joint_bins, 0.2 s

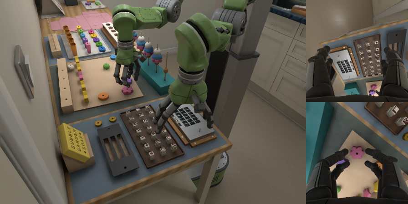R joints -37 -5 41 68 133 131 129, 415 58 74, -1 1 -100, 76 65 0, 40, tips 19 -28 147, 18 28 147, -18 28 147, -18 -28 147. L joints 40 -34 78 65 125 141 -106, 347 424 148, 0 0 -100, 98 -18 0, 126, tips 18 74 147, 18 -74 147, -18 -74 147, -18 74 147. Torso joints 841. Base. Camera 581 799 576, -27 -72 -64, -94 34 2

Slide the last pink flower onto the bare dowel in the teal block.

130 128 127 128 129 126 124 81 128 128 128 128 128 128 128 128 128 128 128 128 128 128 128 128 128 128 128 255 128 128 128 128 128 128 128 128 128 128 128 128 128 128 128 128
